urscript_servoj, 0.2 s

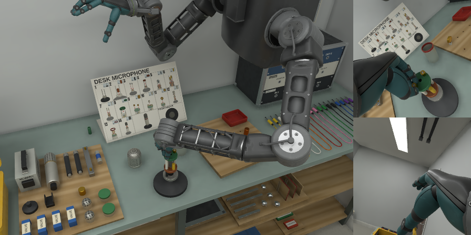R joints 36 15 -29 128 -6 -67 44, 583 -62 629, 76 30 -57, 61 -7 79, 96, tips 15 -12 123, 21 106 124, 4 106 125, -13 107 122. L joints 38 46 -64 101 87 -62 -63, 414 121 184, 0 0 -100, 20 98 0, 6, tips 15 -33 124, 23 -56 126, 6 -54 126, -10 -40 66. Torso joints 603. Base. Camera 734 885 1009, -33 -71 -62, -91 41 2
servoj([0.6240, 0.2617, -0.5089, 2.2259, -0.1050, -1.1668, 0.7707]) # right
rq_move(0) # right
set_thumb([0.015, -0.012, 0.123]) # right
set_index([0.021, 0.106, 0.124]) # right
set_middle([0.004, 0.106, 0.125]) # right
set_ring([-0.013, 0.107, 0.122]) # right
servoj([0.6715, 0.8067, -1.1181, 1.7545, 1.5240, -1.0889, -1.1051]) # left
rq_move(238) # left
set_thumb([0.015, -0.033, 0.124]) # left
set_index([0.023, -0.056, 0.126]) # left
set_middle([0.006, -0.054, 0.126]) # left
set_ring([-0.010, -0.040, 0.066]) # left
set_torso([0.603])
set_base([0.000, 0.000, 0.0000])

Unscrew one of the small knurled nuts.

rq_move(255) # left
set_thumb([0.016, -0.043, 0.122]) # left
set_index([0.023, -0.050, 0.125]) # left
set_middle([0.006, -0.052, 0.124]) # left
set_ring([-0.010, -0.040, 0.063]) # left
set_base([0.000, 0.000, 0.0001])
